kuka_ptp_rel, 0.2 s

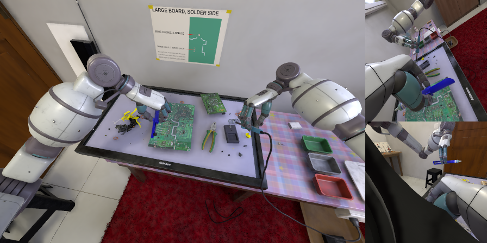R joints 75 50 -44 82 116 -104 -53, 605 -305 813, -57 9 -81, -3 99 14, 13, tips 22 41 153, 29 74 154, 6 75 154. L joints 65 38 -29 119 77 -88 -38, 607 108 867, 11 -1 -99, -2 100 -1, 20, tips 21 -37 153, 29 -79 154, 6 -76 154. Torso joints 380. Base. Head 0 52. Camera 229 0 1323, 62 0 -78, 0 -100 0

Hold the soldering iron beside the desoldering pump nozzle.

R: PTP_REL {A1 -0.95, A2 2.97, A3 0.81, A4 4.70, A5 2.27, A6 0.90, A7 2.11}
R: GRIP(0.0)
L: PTP_REL {A1 0.03, A2 0.01, A3 0.01, A4 0.07, A5 0.01, A6 -0.03, A7 0.06}
L: GRIP(5.1)
